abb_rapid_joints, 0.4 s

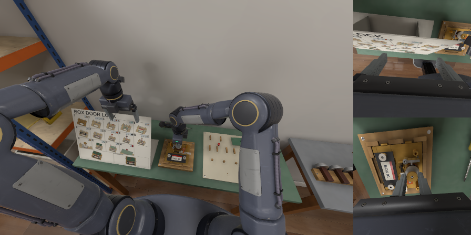R joints -30 54 7 91 -28 51 -34, 438 57 943, 0 0 -100, 100 -1 0, 25. L joints 1 6 0 97 -21 77 3, 404 300 1152, 0 0 -100, 0 -100 0, 110. Torso joints 577. Base. Camera 51 13 1590, 66 10 -74, 14 -99 0
T_ROB_R: MoveAbsJ [-29.7,53.8,6.5,90.5,-28.4,51.4,-34.5], vmax, fine, tool0;
T_ROB_R: g_MoveTo 24.7;
T_ROB_L: MoveAbsJ [1.1,6.4,0.0,96.5,-20.5,77.5,3.5], vmax, fine, tool0;
T_ROB_L: g_MoveTo 110.0;
Set_torso [577.5];
Set_base [0.0,0.0,0.0];

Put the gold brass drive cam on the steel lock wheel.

T_ROB_R: MoveAbsJ [-29.6,54.1,6.4,90.5,-28.6,51.0,-34.4], vmax, fine, tool0;
T_ROB_R: g_MoveTo 15.7;
